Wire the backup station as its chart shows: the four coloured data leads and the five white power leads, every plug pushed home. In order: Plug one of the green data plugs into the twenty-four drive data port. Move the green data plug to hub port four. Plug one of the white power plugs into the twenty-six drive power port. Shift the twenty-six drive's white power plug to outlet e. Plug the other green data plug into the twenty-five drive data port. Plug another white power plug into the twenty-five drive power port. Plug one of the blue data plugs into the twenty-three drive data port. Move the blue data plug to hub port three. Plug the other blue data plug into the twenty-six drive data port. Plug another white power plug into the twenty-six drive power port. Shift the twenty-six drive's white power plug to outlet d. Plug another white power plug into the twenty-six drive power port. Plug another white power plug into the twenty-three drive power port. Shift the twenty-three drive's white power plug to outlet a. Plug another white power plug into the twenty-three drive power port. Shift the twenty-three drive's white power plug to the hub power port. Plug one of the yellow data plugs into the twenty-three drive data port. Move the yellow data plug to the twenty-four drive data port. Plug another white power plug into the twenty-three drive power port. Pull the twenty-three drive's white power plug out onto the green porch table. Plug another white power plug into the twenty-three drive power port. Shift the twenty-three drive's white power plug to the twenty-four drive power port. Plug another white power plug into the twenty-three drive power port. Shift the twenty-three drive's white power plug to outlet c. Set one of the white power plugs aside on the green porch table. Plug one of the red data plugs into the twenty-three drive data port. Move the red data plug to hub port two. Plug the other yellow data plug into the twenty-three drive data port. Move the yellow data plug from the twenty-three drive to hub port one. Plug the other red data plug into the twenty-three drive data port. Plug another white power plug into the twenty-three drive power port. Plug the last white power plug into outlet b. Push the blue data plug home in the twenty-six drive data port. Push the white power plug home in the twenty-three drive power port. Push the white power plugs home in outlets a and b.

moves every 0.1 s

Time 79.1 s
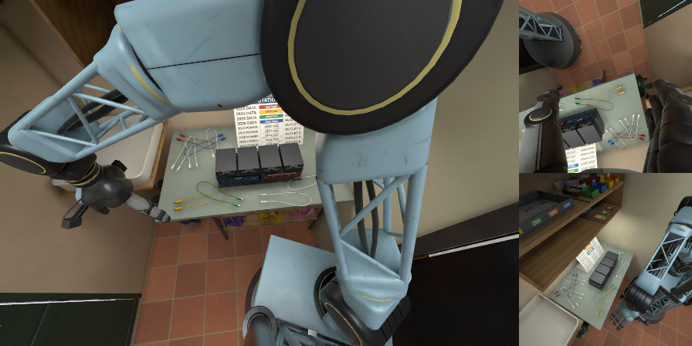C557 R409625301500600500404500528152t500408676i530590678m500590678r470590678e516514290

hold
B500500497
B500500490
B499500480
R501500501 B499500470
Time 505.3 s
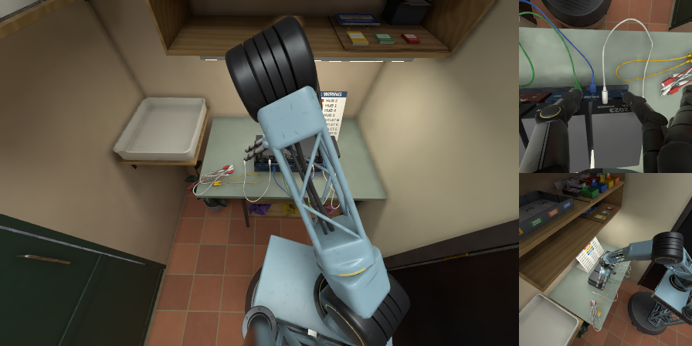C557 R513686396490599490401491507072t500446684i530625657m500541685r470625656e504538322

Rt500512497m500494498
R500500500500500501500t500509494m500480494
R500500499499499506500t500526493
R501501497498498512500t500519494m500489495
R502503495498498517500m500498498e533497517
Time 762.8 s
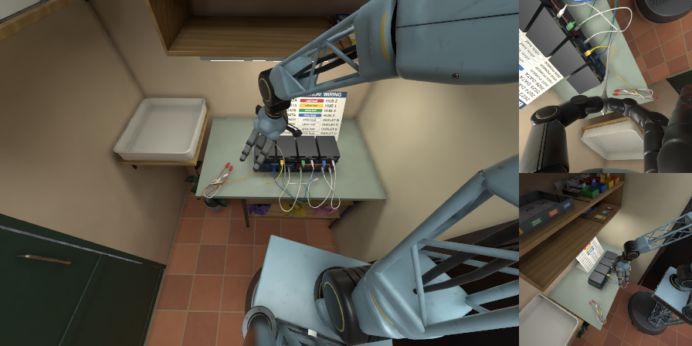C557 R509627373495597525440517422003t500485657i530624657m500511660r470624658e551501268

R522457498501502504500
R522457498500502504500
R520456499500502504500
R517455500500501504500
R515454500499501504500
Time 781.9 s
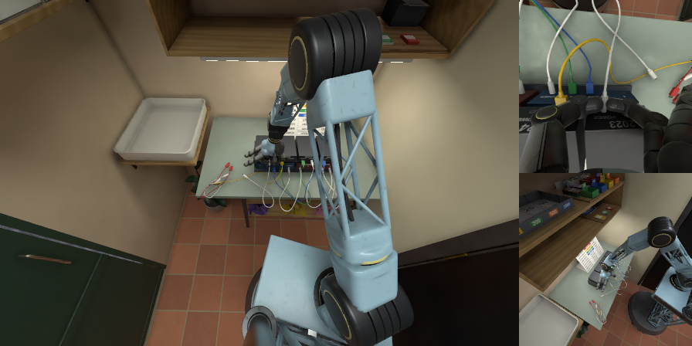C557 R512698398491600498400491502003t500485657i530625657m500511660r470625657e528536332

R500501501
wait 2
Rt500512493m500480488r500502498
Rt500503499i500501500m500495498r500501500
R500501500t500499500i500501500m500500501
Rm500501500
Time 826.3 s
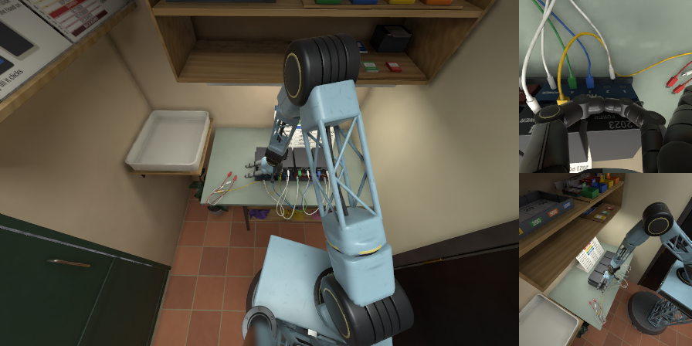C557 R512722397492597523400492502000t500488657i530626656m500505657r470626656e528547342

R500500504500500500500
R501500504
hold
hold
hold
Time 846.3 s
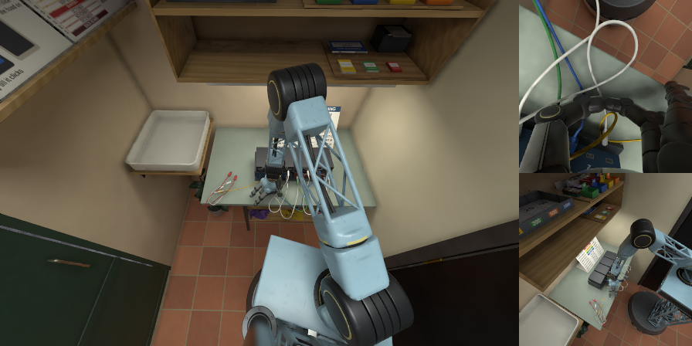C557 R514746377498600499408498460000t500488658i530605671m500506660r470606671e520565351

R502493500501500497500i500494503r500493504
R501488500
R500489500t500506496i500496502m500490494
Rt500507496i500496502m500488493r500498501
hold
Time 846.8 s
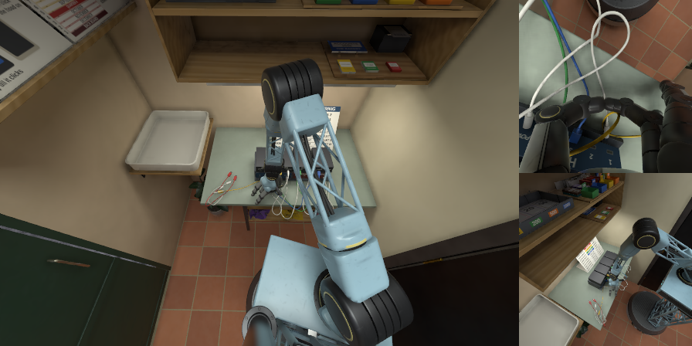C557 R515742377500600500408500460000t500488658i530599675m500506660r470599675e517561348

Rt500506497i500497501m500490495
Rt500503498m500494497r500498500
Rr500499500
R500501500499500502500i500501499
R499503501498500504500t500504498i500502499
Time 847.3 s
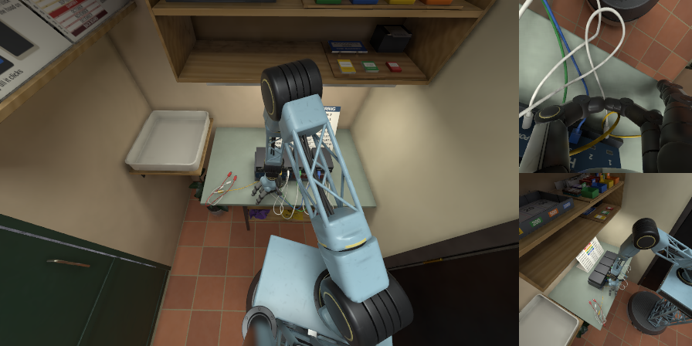C557 R515742377500600500408499460000t500488658i530595676m500506660r470597675e518562348

R499505501498501505500
R498505501498501506500
R497504501498500505500r500499500
R499504501i500499500
R500504500i500499500
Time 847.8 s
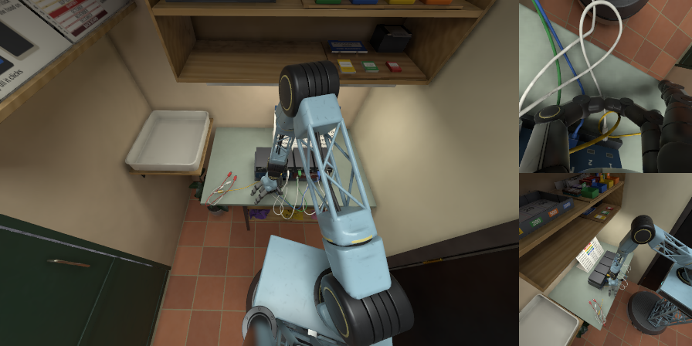C557 R513744377492600497408491461000t500488658i530597675m500506660r470596675e527564353

R500504499i500501500r500501500
R501503500
R501503500
R500504500
R500504500
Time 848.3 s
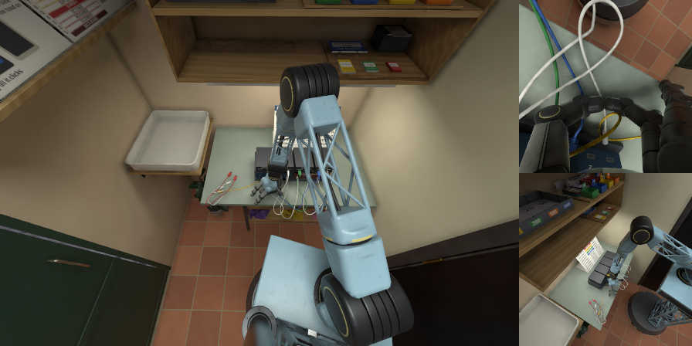C557 R514746377492600496408491461000t500488658i530598675m500506660r470598675e529566354

R500504500
R500499500t500505497i500498500m500493495r500499500
Rr500497501
Ri500497501
Rr500498501
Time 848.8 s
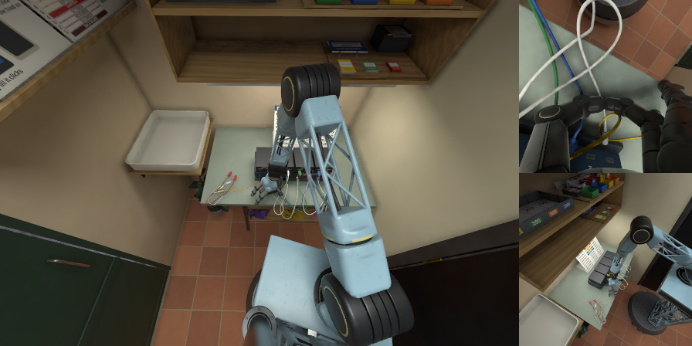C557 R514746377492600496408491461000t500488658i530596675m500506660r470596675e529566354

hold
hold
R500501499t500504498m500494497
R501501496i500501500r500500499
R502501493r500501500
R502501490m500493496r500500501
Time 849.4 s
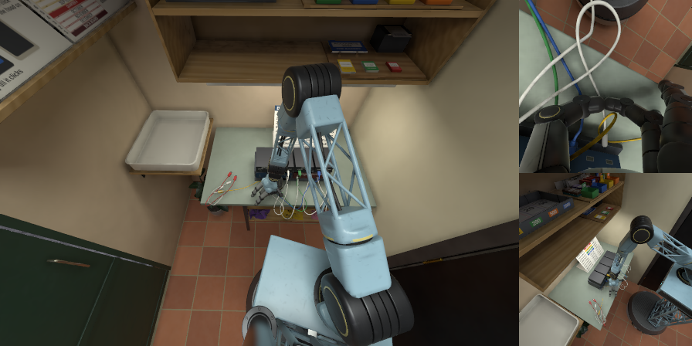C557 R514746376492600496408491461000t500488658i530597675m500506660r470597675e530565354

R502500488t500505497i500498501m500492495r500499501
R503500486t500506497m500491495r500497501
R503501486m500490494r500499500
R504501485t500507496m500489493r500498501
R503501486t500507496i500499500m500488493r500498501
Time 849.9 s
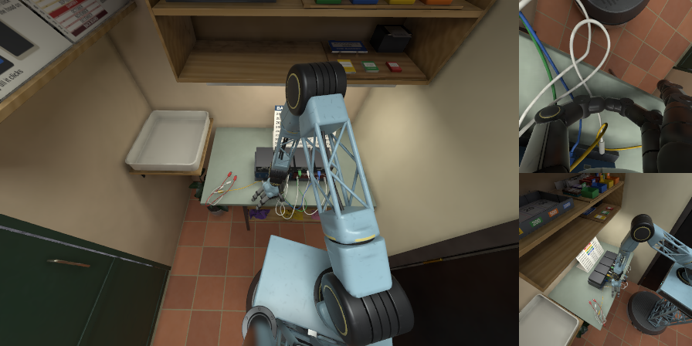C557 R516746369492600497408491461000t500488658i530596676m500506660r470597675e532564354

R503501487
R502501489
R502501492
R502501494
hold
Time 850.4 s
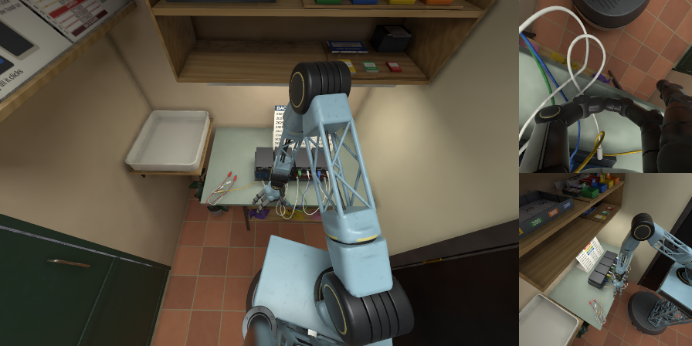C557 R516747364491600497408491461000t500488658i530595676m500506660r470597675e534564355

hold
hold
Ri500508496r500508496
hold
Ri500508496
Ri500507496r500507496
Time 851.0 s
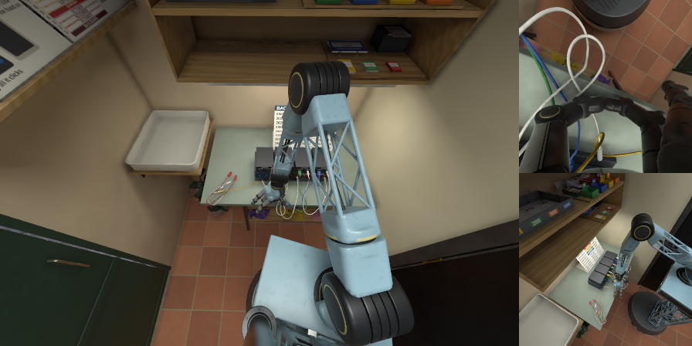C557 R517747364492600496408491461000t500488658i530602672m500506660r470604672e534564355

Ri500507496r500507495
Ri500507496r500507495
Ri500507495r500507495
Ri500507495r500507495
Ri500507495r500507495
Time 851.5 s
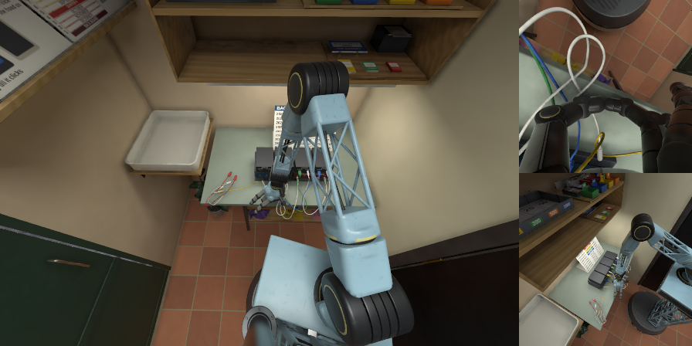C557 R517747364492600496408491461000t500488658i530612666m500506660r470614665e533564354

Ri500507495r500507495
Ri500506495r500507495
Ri500505496r500506495
R500499500i500504497r500506495
R499494504502500497500i500502499
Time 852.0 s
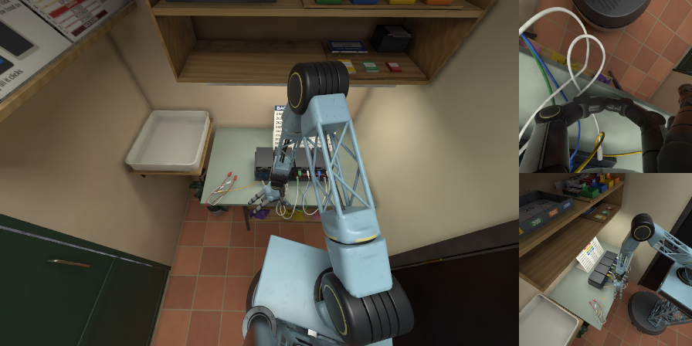C557 R517747364492600497408492461000t500488658i530621659m500506660r470625657e533564354

R497489511503499495500i500502499
R492490527502499495500i500502499r500501499
R491496540i500503497r500502498
R494502532i500503497
R498504514
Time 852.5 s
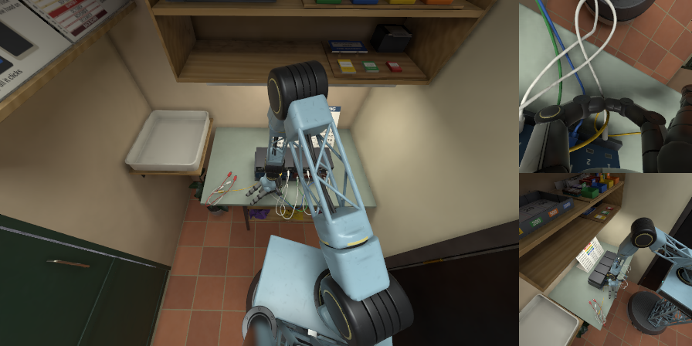C557 R514744377497600498408497460000t500488658i530625657m500506660r470627655e521563350

R500503501r500502498
hold
hold
hold
hold
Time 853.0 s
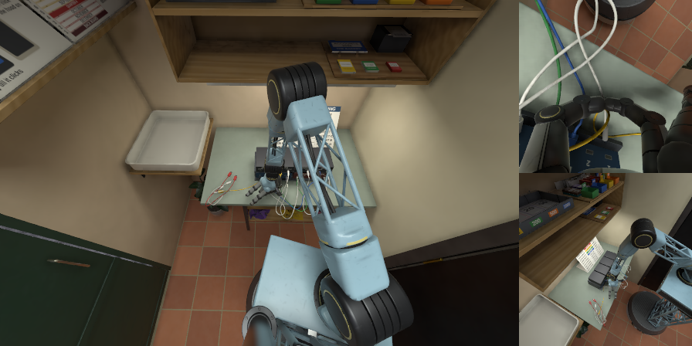C557 R514745377498600499408497460000t500488658i530625656m500506660r470629653e520564351

R501501500500500501500
R501503500
R501504500
R500504500
R500503500
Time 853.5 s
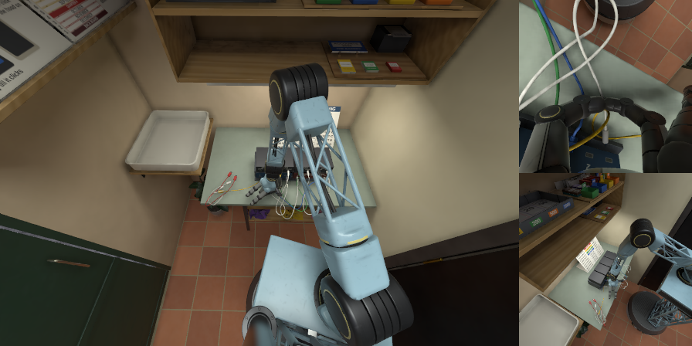C557 R514746377497600499408497460000t500488658i530625656m500506660r470629653e522565352

R501503500
R500503500
R500504500
R500500500
hold
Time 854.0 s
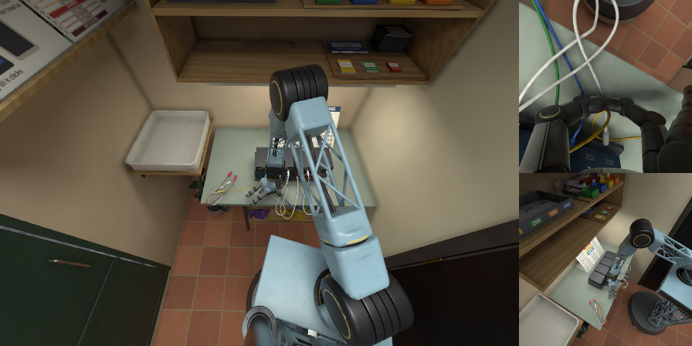C557 R514747377497600499408497460000t500489657i530625656m500506660r470629653e522566352

hold
hold
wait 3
R500500499499501500500
R500500497
R501501495
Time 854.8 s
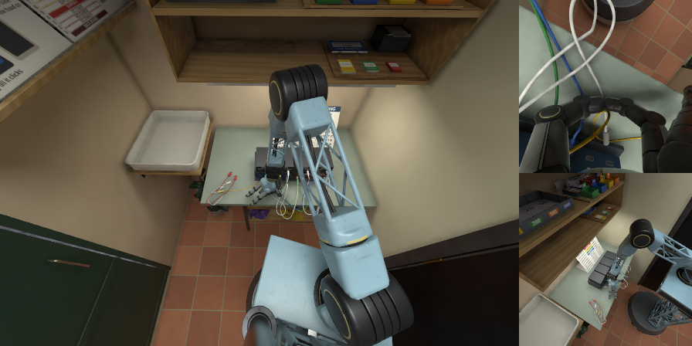C557 R514747377497600498408496461000t500489657i530625656m500506660r470629653e522566352

R502501492
R503501488
R503501484
R503501483
R503501483
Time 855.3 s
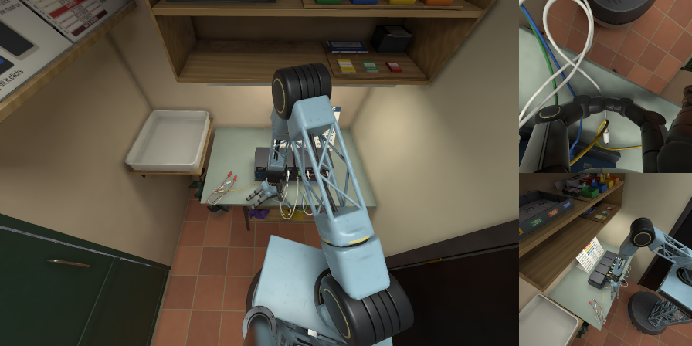C557 R515747370497600498408496461000t500489657i530625656m500506660r470629653e523565352

R504501484
R504501486
R503501488
R502501491
hold
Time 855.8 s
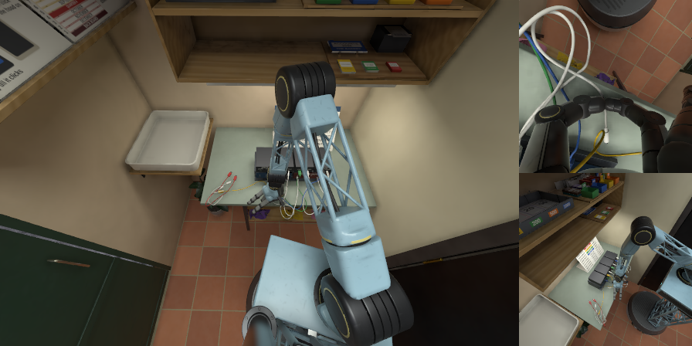C557 R517747365497600498408496461000t500489657i530625656m500506660r470629653e525564352

hold
hold
hold
R499501499
R497501499
R493501499
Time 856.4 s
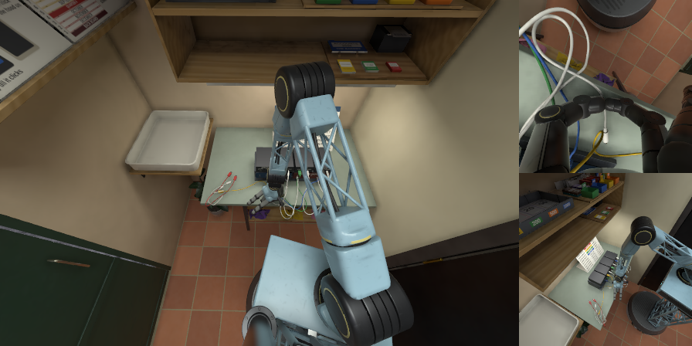C557 R516747364497600498408496461000t500489657i530625656m500506660r470629653e525564352

R488501499
R484501499
R481501499
R480501499
R480501498
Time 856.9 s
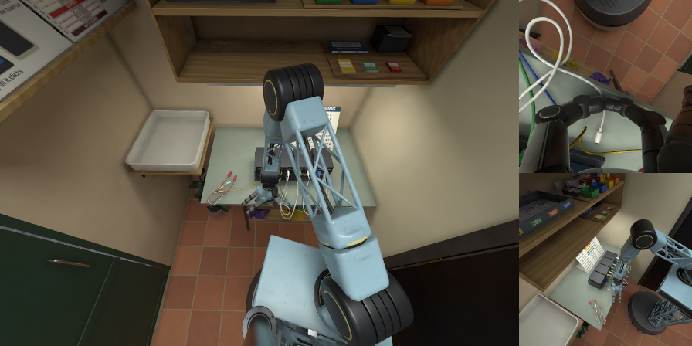C557 R508747364497600498408496461000t500489657i530625656m500506660r470629653e518564350

R479501498
R479501499
R479501499
R481501499
R483501498
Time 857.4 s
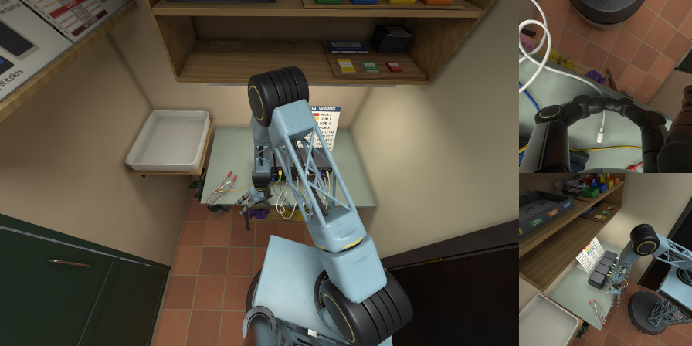C557 R498747363497600498408496461000t500489657i530625656m500506660r470629653e509565347

R485501499
R489501499
hold
hold
hold
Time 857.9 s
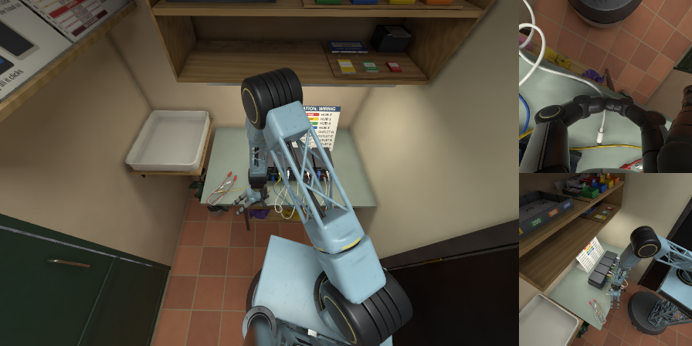C557 R494747363497600498408496461000t500489657i530625656m500506660r470629653e506565345

hold
R499489502t500498501i500499501m500506500r500496504
R498479506t500493501m500511500
R495470517501502500500t500490501m500513500
R491468527501504500500t500489500m500512500
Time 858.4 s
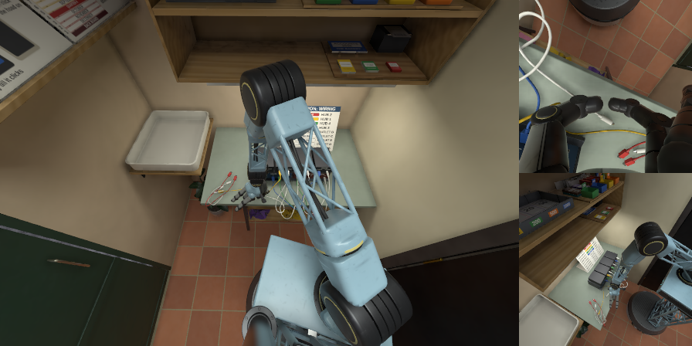C557 R493738367496600499407496462011t500482658i530625657m500516660r470625657e506559341

R488467534501506500500t500492500
R488470535500506500500
R490484531500505500500
R492502523499504500500e490511502
R495517512
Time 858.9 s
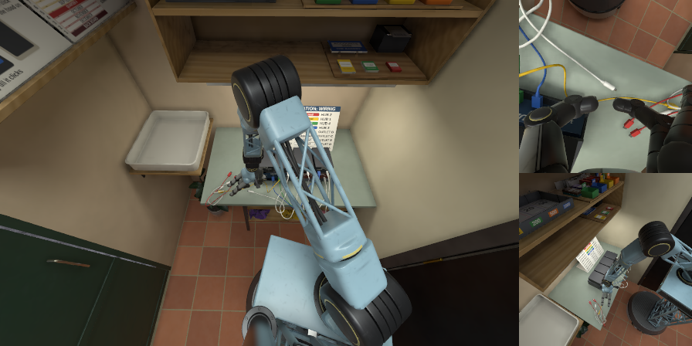C557 R487730382496600499404496471023t500476658i530625657m500522660r470625657e502555337

R498520505500501500500
R501513500
R501505499
hold
hold
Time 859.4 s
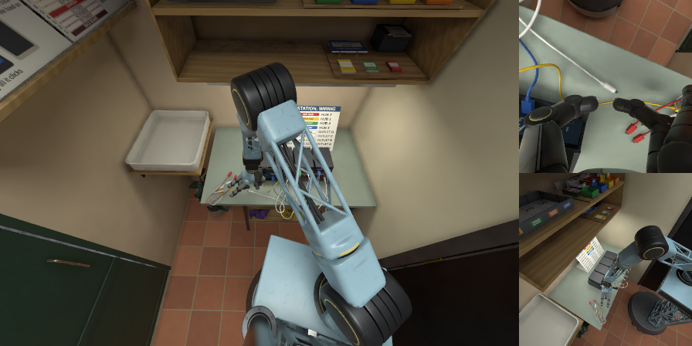C557 R487735382496600499404496471023t500476658i530625657m500522660r470625657e501560339

hold
R499499499501495500500
R498499497501490499500
R497499497502484499500
R496499497502480499500
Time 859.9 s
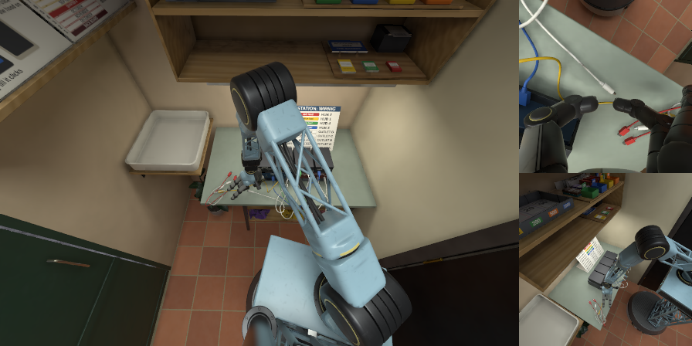C557 R486735381497600500410498456023t500476658i530625657m500522660r470625657e501560339

R496498498502475498500
R497498499501472498500
R498499499500471499500
R501500500499471499500e506500504
R503500500499473500500
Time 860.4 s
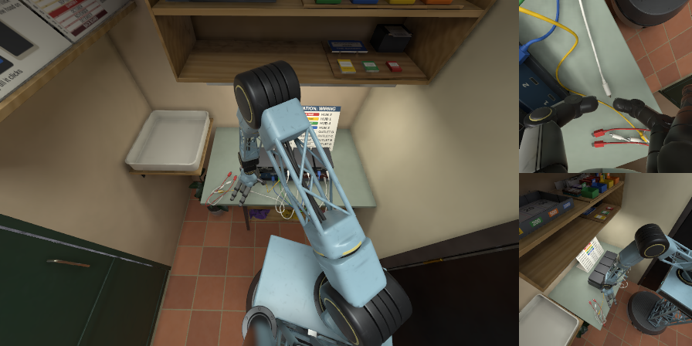C557 R485734381500600500443500418023t500476658i530625657m500522660r470625657e502559339

R502501500498475500500
R502501500498479501500
R502501500498482501500
R500500498499486501500
R499499497499490500500
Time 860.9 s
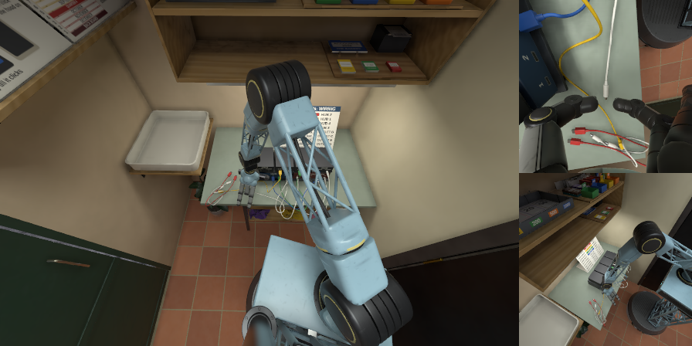C557 R486735381499600497472497404023t500476658i530625657m500522660r470625657e509560343

R500499498499495500500
R500500499
hold
hold
hold
R501501500
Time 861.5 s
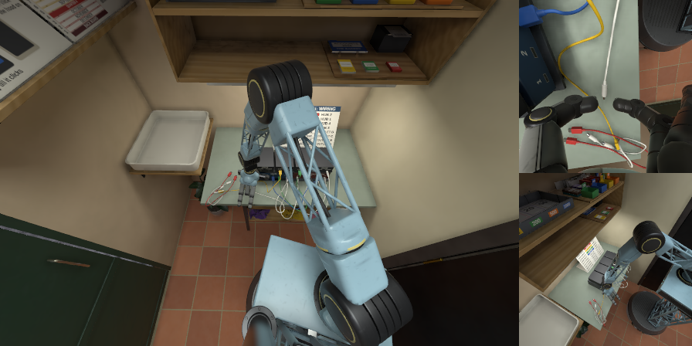C557 R486735380499600497476496403023t500476658i530625657m500522660r470625657e510560344

R501503500
R500505499
R500506499
R500506499
R501506500
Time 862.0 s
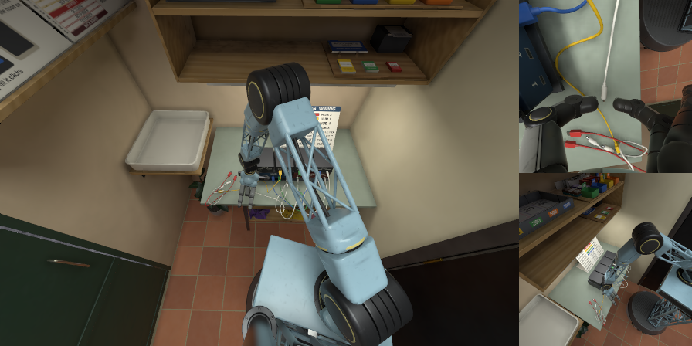C557 R486737380499600496476496403023t500476658i530625657m500522660r470625657e509562345

R500506500
R500506500
R500506499
R501506499
R500506499
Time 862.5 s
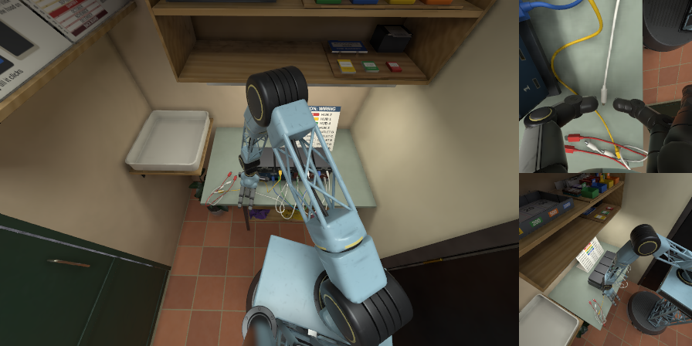C557 R486741380499600497476496403023t500476658i530625657m500522660r470625657e509564346

R500505500
R500505500
R501506499
R501506499
R500505500
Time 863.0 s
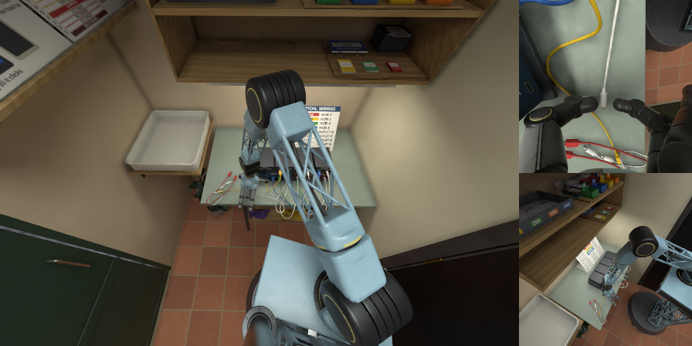C557 R486744379499600496476496403023t500476658i530625657m500522660r470625657e508567347

R500504500
R500504500
R500505500
R500505500
R500505499
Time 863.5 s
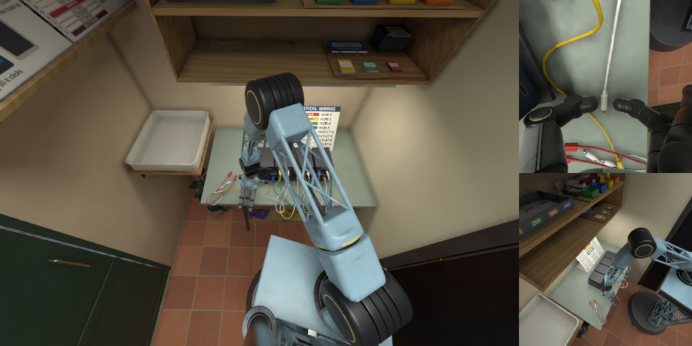C557 R486746380499600496476496403023t500476658i530625657m500522660r470625657e508569348

R500504499
R500504500
R500504500e496504500
R500500500
hold
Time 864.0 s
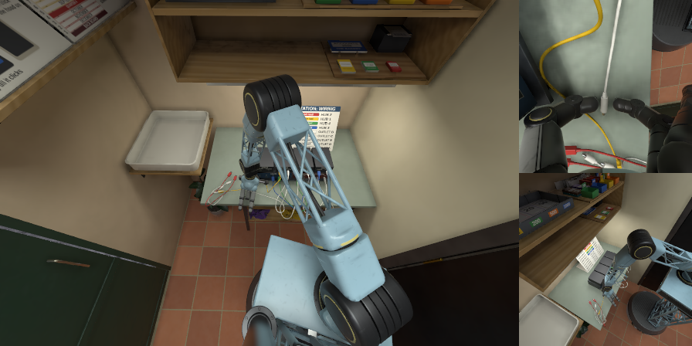C557 R486748380499600497476497403022t500477657i530625657m500522660r470625657e506570348

Rt500498501
Rt500499500
hold
Rt500499501
Rt500500501
Rt500504500m500496500
R501500500t500505500m500495500
hold
Rt500504500m500495500
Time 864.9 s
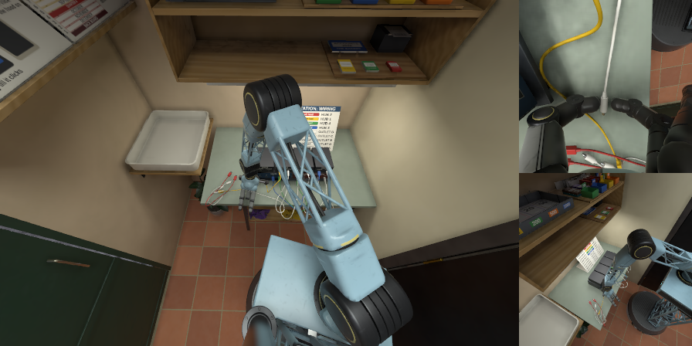C557 R486747380499600497476497403015t500480657i530625657m500518660r470625657e507570348

Rm500495500
Rt500503500m500495500
Rt500503500m500495500
Rt500504500m500495500
Rt500500499m500498499
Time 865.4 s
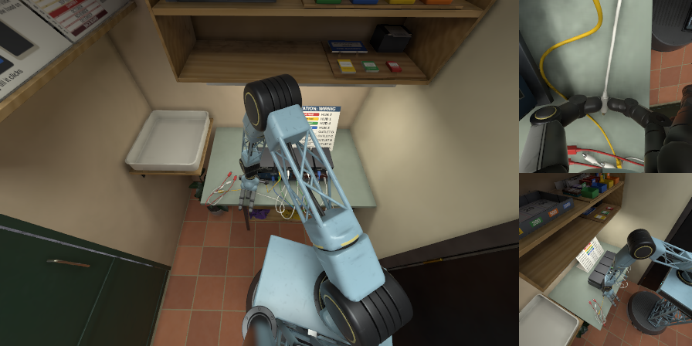C557 R486747380499600497476497403007t500483658i530625657m500513660r470625657e507570348

Rt500507496i500496504m500487492r500497503
Rt500514491i500493506m500477483r500493506
Rt500518488i500493506m500473479r500491508
R500500500t500517489i500492506m500474481r500492507
R500501500t500518489i500492506m500472480r500492506
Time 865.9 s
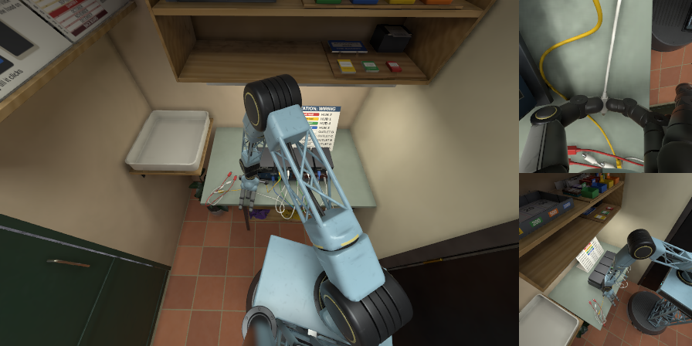C557 R486747380499600497476496403003t500484656i530617663m500511659r470617664e507570348

Ri500492506r500492506
Ri500492505
Ri500492505r500498501
Ri500492505
Ri500492505
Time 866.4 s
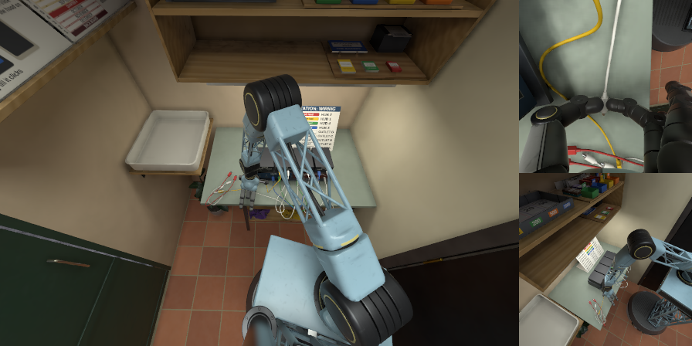C557 R486747380499600497476497403003t500485657i530605671m500511659r470608670e507570348

Ri500492504r500497502
Ri500495502r500495503
hold
R500500500i500496501r500498501
R500498500r500498501
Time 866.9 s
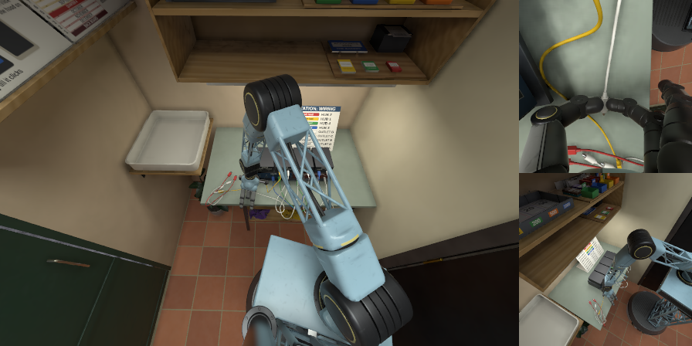C557 R486747380499600497476496403003t500485657i530596675m500511659r470603673e507570348

R500496500
R500491500
R501486499r500498501
R501481500
R500479500
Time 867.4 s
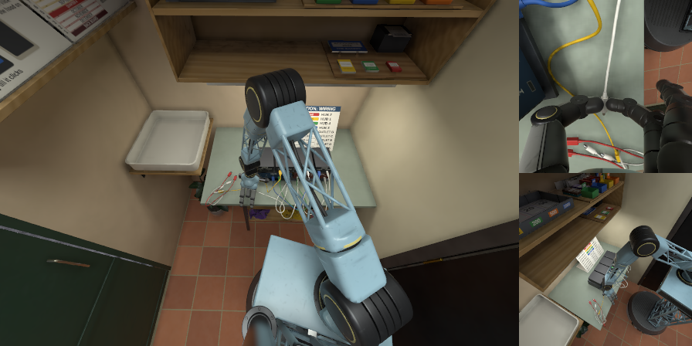C557 R486742379499600497476497403003t500485657i530594676m500511659r470601674e508566347

R500483501r500498501
R500492499
hold
R500500500
Ri500503499r500503498
Ri500514493r500515490
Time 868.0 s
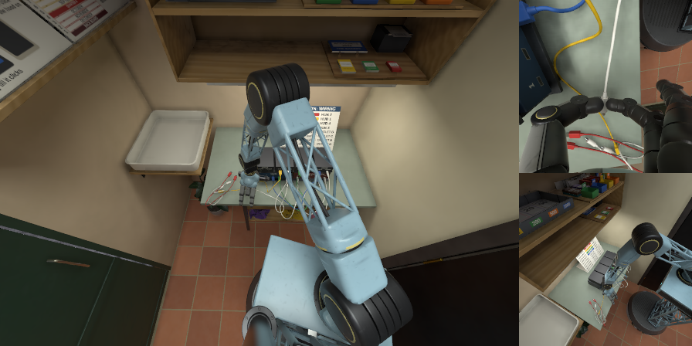C557 R486738379499600497476496403003t500485657i530595676m500511659r470600674e509562345

Ri500518490r500518489
Ri500518489r500517488
Ri500517488r500515488
Ri500513491
Ri500509493
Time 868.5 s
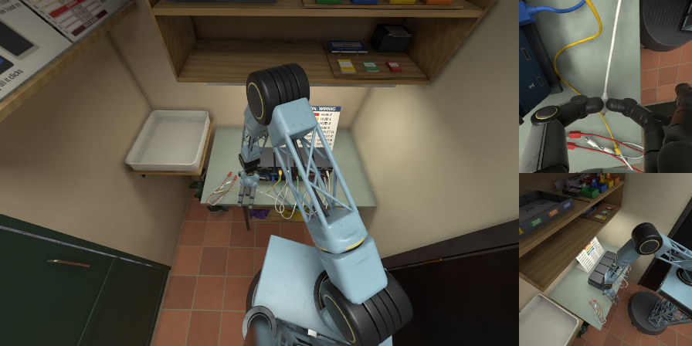C557 R486738379499600497476496403003t500485657i530620661m500511659r470623658e509562345

Ri500506495
hold
hold
R501493500500503501500
R503487500500507501500
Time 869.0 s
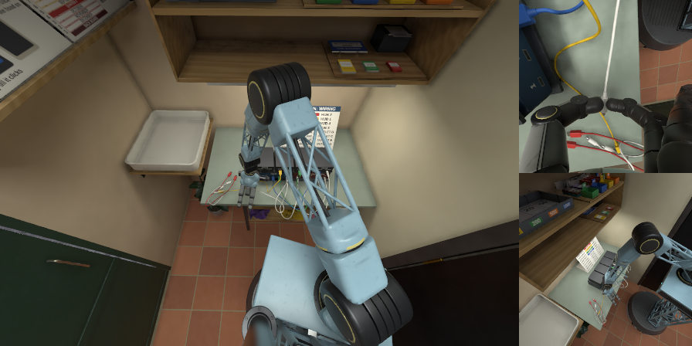C557 R486736379498600497473496404003t500485657i530623658m500511659r470626656e510561345

R504483500500513502500
R504484499500519504500
R505481499499524505500
R509477496498527505500e518479492
R512473495498529504500e517475488
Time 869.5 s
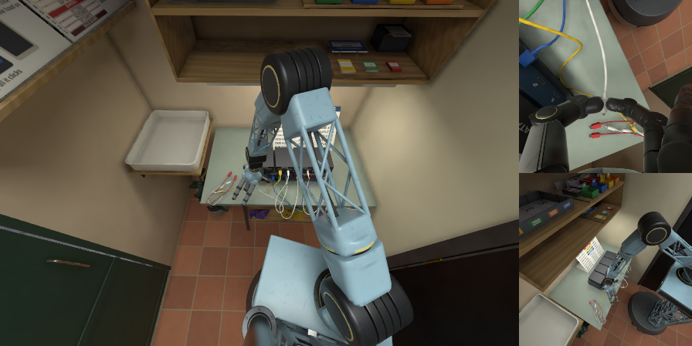C557 R489726378490600498439492421003t500485657i530623658m500511659r470626656e517552342

R516474493498530503500
R522477495497529502500
R527480498497529501500
R530485502496529500500
R531491505496529499500
